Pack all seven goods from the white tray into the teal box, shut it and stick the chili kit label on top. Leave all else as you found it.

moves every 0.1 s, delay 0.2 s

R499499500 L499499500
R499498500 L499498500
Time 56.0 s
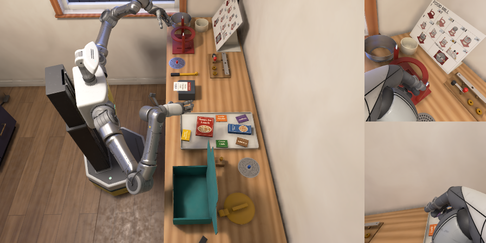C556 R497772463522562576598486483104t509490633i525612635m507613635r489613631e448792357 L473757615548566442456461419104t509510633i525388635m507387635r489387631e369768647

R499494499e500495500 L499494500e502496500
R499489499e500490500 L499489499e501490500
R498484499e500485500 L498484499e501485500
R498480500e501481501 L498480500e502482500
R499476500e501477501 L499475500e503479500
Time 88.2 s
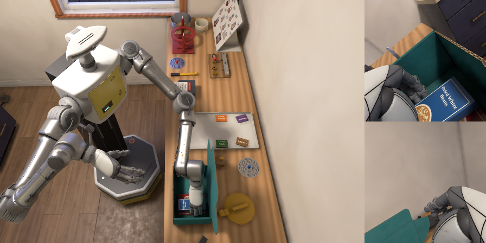C556 R455714349571562534552486416104t509490633i525612635m507613635r489613631e344734315 L513824340503600499498501600053t513484634i525416635m506415636r489415631e501757453

Lt499485498
Lt499485498
L499498503t499485498
Lt499485498
L500498503t499485498
Lt499485498
L499498502t499485498
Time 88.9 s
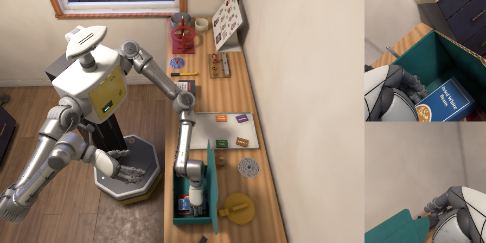C556 R455714349571562534552486416104t509490633i525612635m507613635r489613631e344734315 L514824341504600499498501600053t513484634i525416635m506415636r489415631e501758453

Lt499489499i499506500m500504499
Lt500496500i500502500m500501500r500501500
Lt500501500i500499500m500499500r500499500
hold
Li500499500m500499500r500499500
Lt500500499i500499500m500499500r500498500
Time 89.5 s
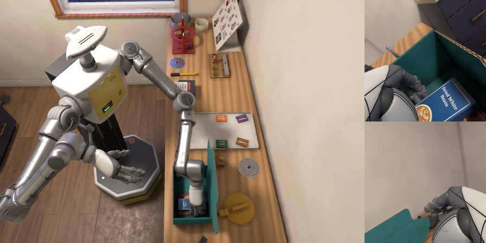C556 R455714349571562534552486416104t509490633i525612635m507613635r489613631e344734315 L514824341504600499498501600055t513486634i525415635m506415636r489415631e501758453

Lt500502500i500497500m500497500r500497500
Lt499506500i500494500m500493500r500493500
Lt499509500i500491500m500491500r500491500
Lt498510500i500489500m500489500r500489500
Lt499508500i500490500m500491500r500490500
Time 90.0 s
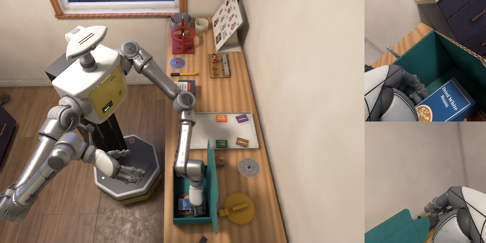C556 R455714349571562534552486416104t509490633i525612635m507613635r489613631e344734315 L514824341504600499498501600065t512490634i525410635m506409636r489409631e501758453

Lr500494500
hold
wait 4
L499498502
L499496502
L500486502
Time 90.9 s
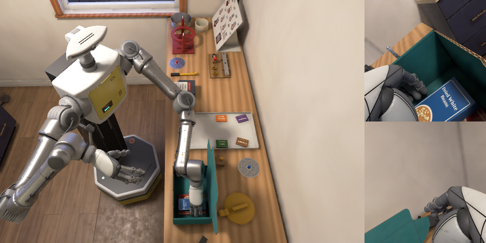C556 R455714349571562534552486416104t509490633i525612635m507613635r489613631e344734315 L514824341503600499498501600085t510500634i525398635m507399636r489398631e501758453

L500474502
L500459502
L498449504
L498447513499501499500e519473515
L497452525497502498500
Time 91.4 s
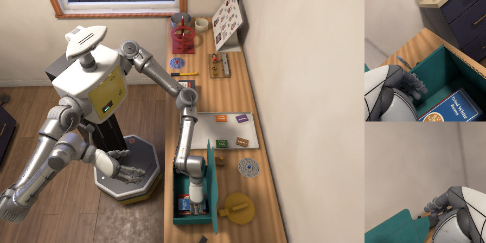C556 R455714349571562534552486416104t509490633i525612635m507613635r489613631e344734315 L514811341504600499498501600085t510500634i525398635m507399636r489398631e504753455

L497468541494503497500
L495485554493504496500
L494496560493504495500
L493500560493504495500
L493503559494505496500
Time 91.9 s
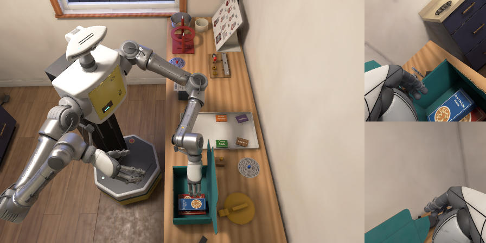C556 R455714349571562534553486416104t509490633i525612635m507613635r489613631e344734315 L512794359510599489503511599085t510500634i525398635m507399636r489398631e518747475

L494505558495505497500
L494507558497504498500
L494510559499503500500e499502557
L495512558501503501500e498495555
L496514557502503502500
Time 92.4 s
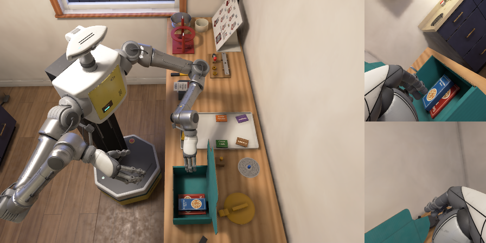C556 R455714349571562534553486416104t509490633i525612635m507613635r489613631e344735316 L509795389516596478511520597085t510500634i525398635m507399636r489398631e522755508

L495517555504503504500
L495519554506502506500
L496520553508501506500
L497521553509501507500
L496521553509502507500
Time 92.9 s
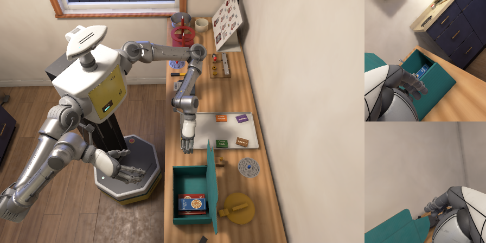C556 R455714349571562534552486416104t509490633i525612635m507613635r489613631e344735316 L507804419510598483514515598085t510500634i525398635m507399636r489398631e519752536

L496521551509501507500
L497517542507501506500
L498512530505501504500
L498507516
L498503506502500501500
